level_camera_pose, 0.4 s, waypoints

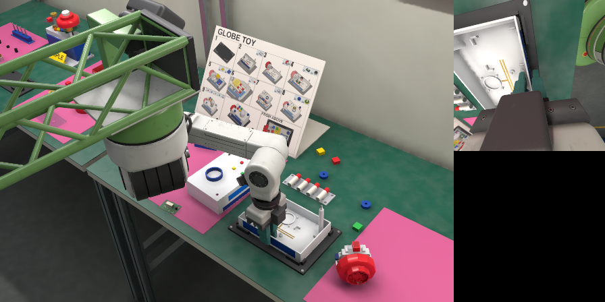R 19 1031 899, 1 100 0, -67 0 -74, 15. Base. Camera 1068, -5 64 77, 100 8 0
R505758475501600500433500426015 B500500500

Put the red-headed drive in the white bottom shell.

R510743472501600500452501412058
